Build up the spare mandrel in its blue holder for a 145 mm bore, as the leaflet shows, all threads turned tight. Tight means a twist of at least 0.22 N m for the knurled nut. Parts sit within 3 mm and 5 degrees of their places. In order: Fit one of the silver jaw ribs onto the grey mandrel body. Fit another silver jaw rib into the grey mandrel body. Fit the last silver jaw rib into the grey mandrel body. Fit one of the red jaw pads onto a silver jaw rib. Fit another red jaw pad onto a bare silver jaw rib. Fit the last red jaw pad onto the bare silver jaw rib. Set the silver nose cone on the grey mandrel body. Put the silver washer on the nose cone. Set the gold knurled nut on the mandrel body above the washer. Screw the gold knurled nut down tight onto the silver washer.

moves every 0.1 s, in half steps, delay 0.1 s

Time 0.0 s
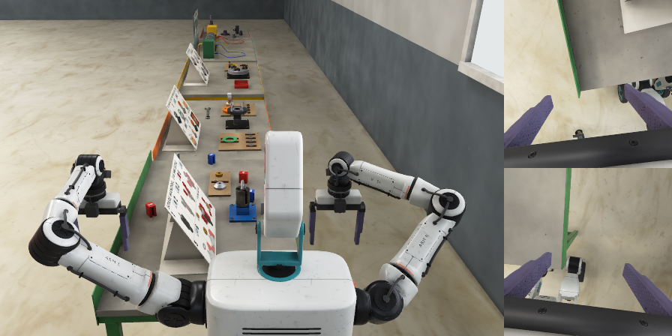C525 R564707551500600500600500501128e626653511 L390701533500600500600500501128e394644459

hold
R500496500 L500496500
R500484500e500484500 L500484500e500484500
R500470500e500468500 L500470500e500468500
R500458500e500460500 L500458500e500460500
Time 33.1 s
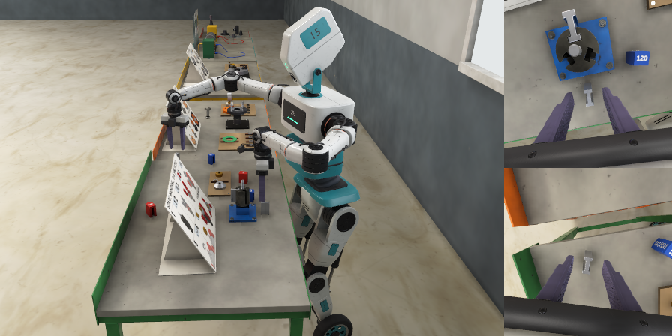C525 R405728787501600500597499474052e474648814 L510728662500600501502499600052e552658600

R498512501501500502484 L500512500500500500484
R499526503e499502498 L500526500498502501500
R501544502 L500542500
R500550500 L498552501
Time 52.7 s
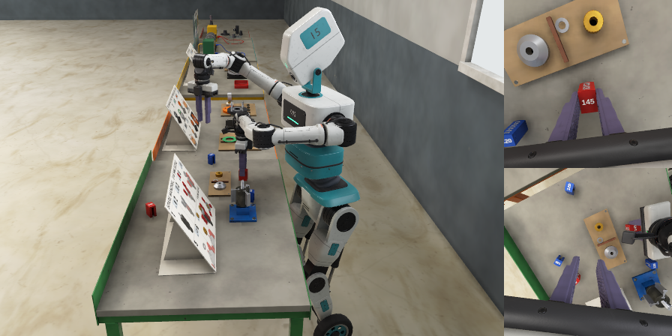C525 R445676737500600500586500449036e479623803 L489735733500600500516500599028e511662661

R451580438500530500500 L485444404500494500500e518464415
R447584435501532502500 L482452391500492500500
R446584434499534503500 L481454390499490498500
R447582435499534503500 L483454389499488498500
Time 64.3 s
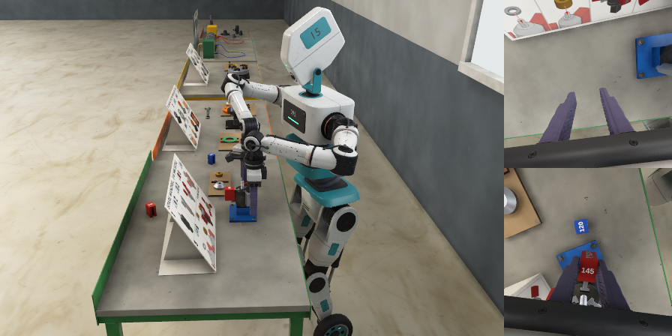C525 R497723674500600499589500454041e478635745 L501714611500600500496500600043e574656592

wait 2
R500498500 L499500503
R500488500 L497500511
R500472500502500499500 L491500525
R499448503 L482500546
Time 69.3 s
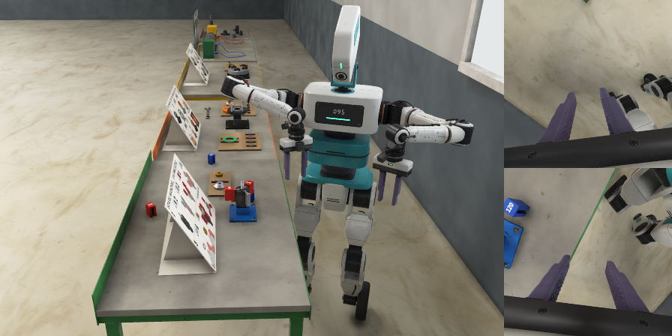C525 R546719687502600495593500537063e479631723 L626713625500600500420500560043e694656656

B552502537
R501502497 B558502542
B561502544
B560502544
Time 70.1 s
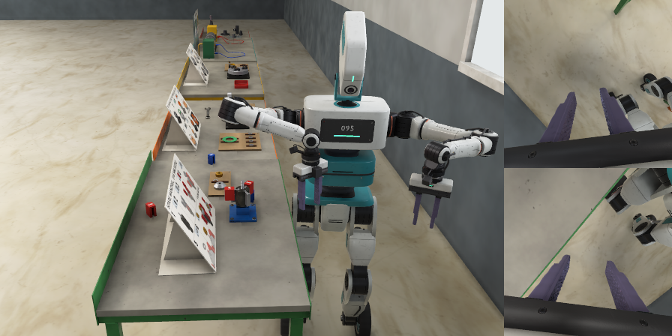C525 R555720627503600496581500558063e482631648 L648714587499600500408499539043e706656634

B518501513
R498498505
L499498503
hold
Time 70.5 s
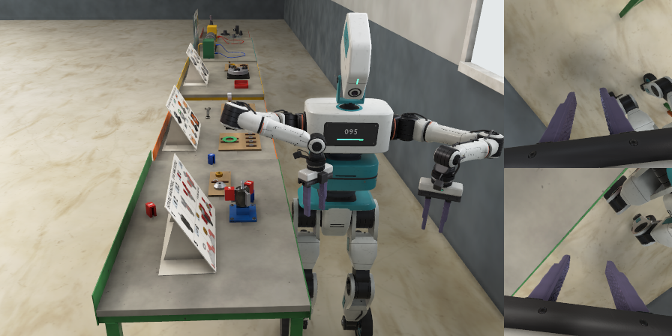C525 R558720619503600497579500561063e484631633 L652714582499600500407499536043e709656630

hold
hold
hold
hold
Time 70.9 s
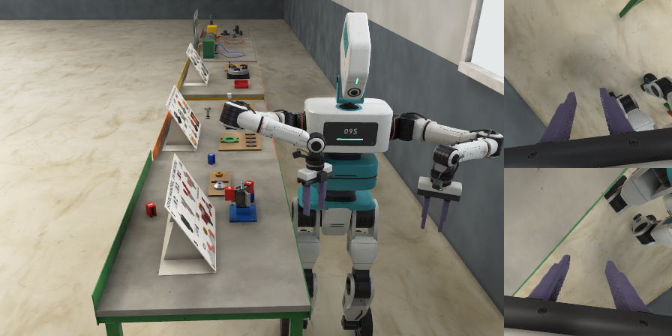C525 R557719620503600496579500561063e484631634 L652714582500600500407500536043e709656630

R487494500
R468488499
R446482502
R428476505
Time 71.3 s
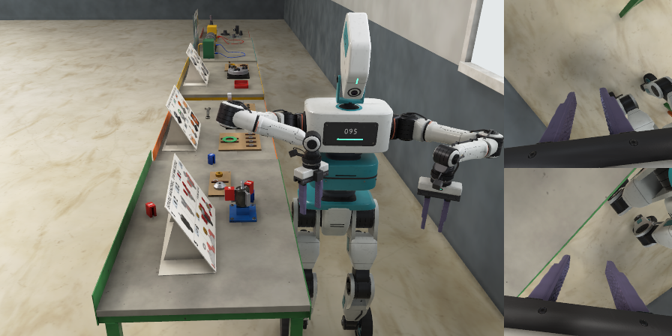C525 R552718619503600496579500561063e480632637 L652714582499600500407500536043e709656630

R407470509500500500500
R397466515498500501500
R391464522498500501500
R391466529500502500500
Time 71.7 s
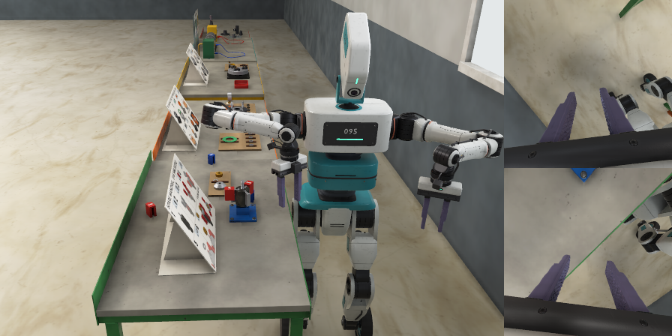C525 R532711622504600495579500561063e464640657 L651714582499600500407500536043e709656630

R393468537500502500500
R394468543
R396470551499500503500
R403474557499500503500e506586583
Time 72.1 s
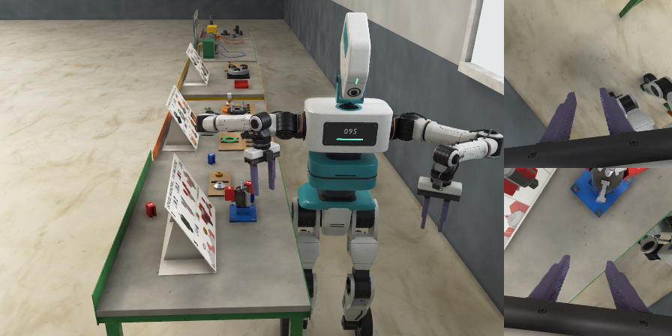C525 R509703631506600494580499561063e456658683 L651714582499600500407499536043e709656630

R421480552e510564565
R440486544501500502500e512526560
R448488542e511500571
R442486552501502502500e520486592
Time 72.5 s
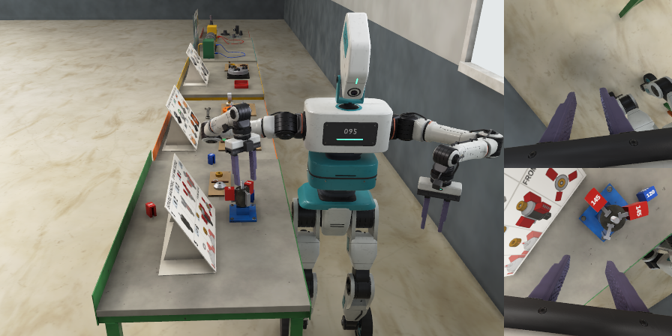C525 R493699641506599492580500561063e458672701 L651714582499600500407500536043e709656630

R428484568500502500500e535482606
R421482581e546484616
R421486586500500500500e557478610
R420490584497500499500e566466601
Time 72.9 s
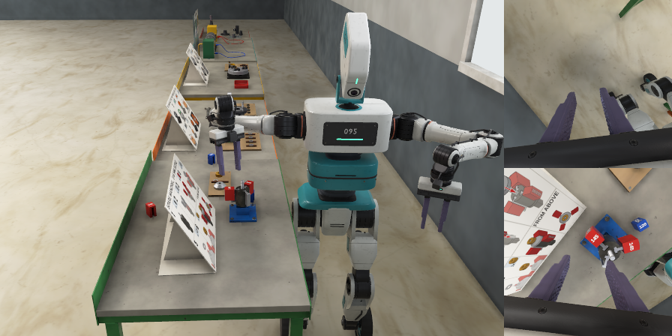C525 R477696657507599491580500560063e465669723 L651714582499600500407500536043e709656630

R417492581e568448588
R412496577e566434571 Le500494500
R407500573498502501500e546452543
R403506564e521484518
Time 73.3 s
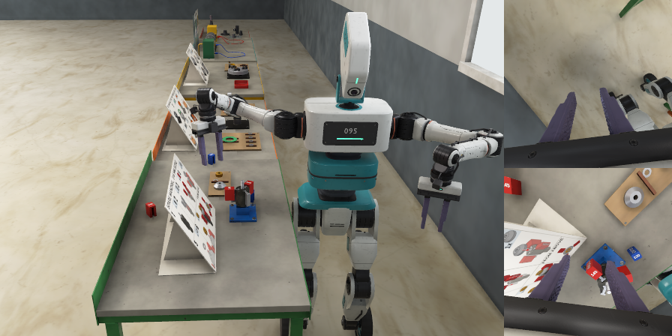C525 R458695675508599490580500560063e480658743 L651714582500600500407500536043e709655630

R399516552e503484501
R395530536499500498500e489476488
R393540517
R394550493498502501500
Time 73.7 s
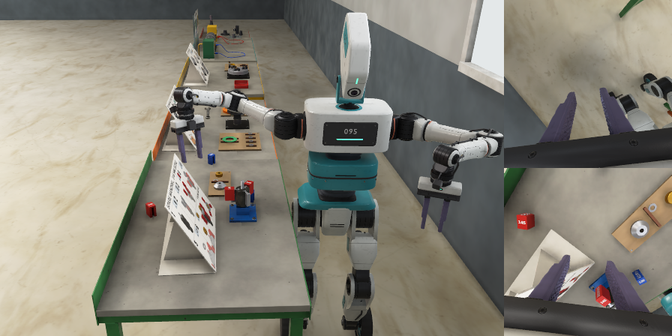C525 R435698685510599488580499559063e481653744 L652714582499600500407500536043e709655630

R397556474
R404558456
R413558440500500500500
R420558427
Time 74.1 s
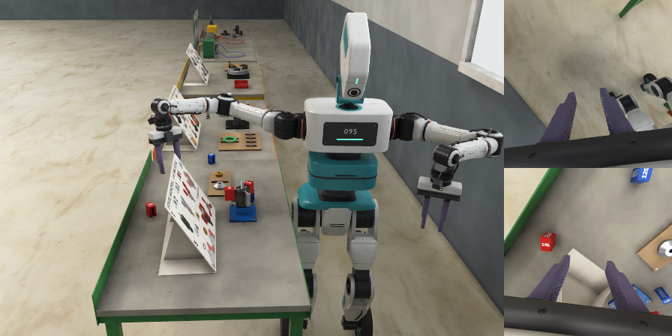C525 R414710679510599487581499559063e470654732 L651714582499600500407500536043e709655630

R426556417
R438556420499500503500
R457556432
R473550453
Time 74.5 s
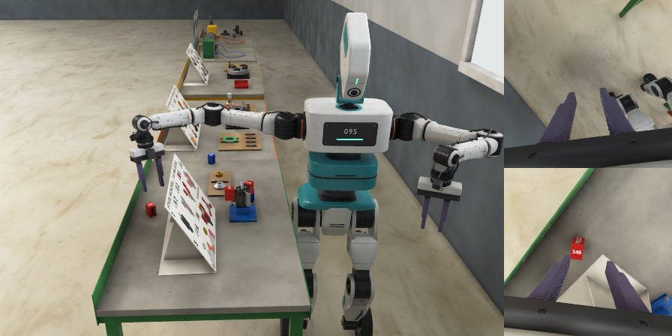C525 R399722663511598487581499559063e459657710 L651714582500600500407500536043e709655630

R488540477
R496526493
R501512497
hold
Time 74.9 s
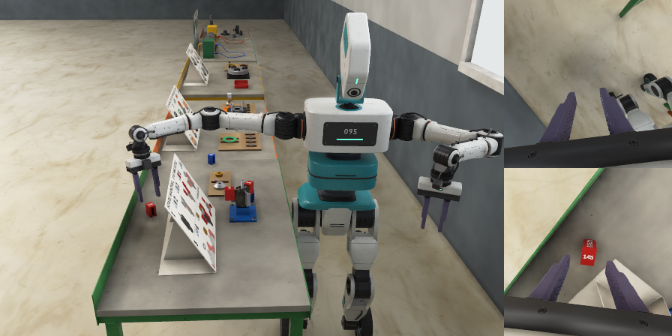C525 R397729659510599487581500559063e457658702 L651714582500600500407500536043e709655630

hold
hold
R500512500500502500484
R500526500
R500540500e500514496 Le499500498
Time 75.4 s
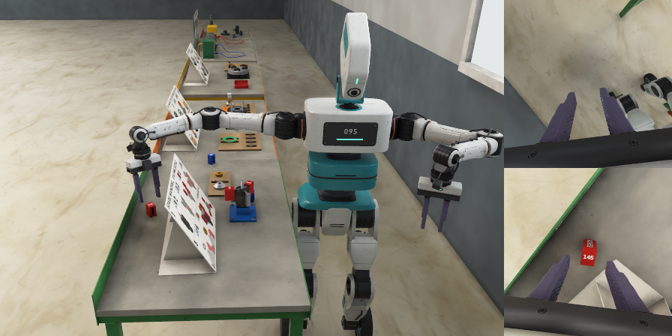C525 R397730659510599487581500558063e457658702 L652714582500600500407500536043e709655630

R498550501500498500500
R497544499
R500532500498500501460
R500516500498500501460
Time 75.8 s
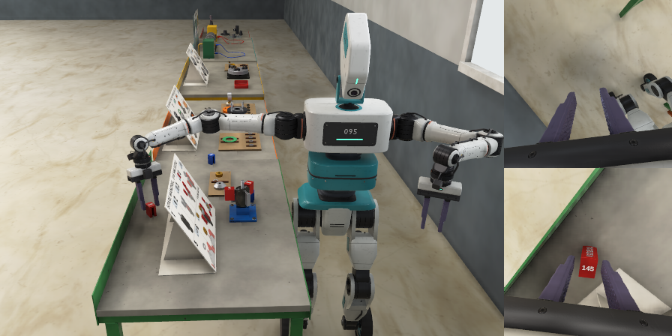C525 R397740659510599487581500559047e457661700 L651714582500600500407500536043e709655630

R500504500500500500473
hold
hold
hold
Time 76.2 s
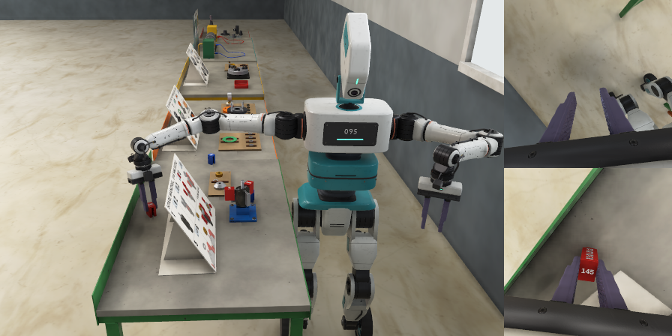C525 R397741659510598486581500559027e457661700 L652714582499600500407500536043e709655630

R500492500
R501478502
R502454508
R508436519
